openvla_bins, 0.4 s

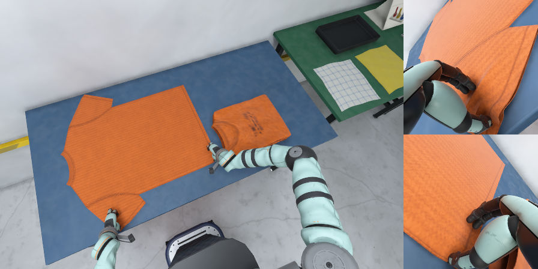R 52 101 1064, -7 40 91, -40 -85 34, 50, tips 12 9 105, 18 71 105, 3 71 105. L -363 371 916, -7 40 91, 40 85 -34, 44, tips 13 -13 104, 18 -67 105, 4 -72 105. Base. Camera 1821, 6 -41 -91

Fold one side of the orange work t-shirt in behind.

128 128 128 128 128 128 76 129 144 126 128 119 127 128 123 127 128 128 128 128 128 128 123 127 131 128 128 127 128 128 129 128 128 128 128
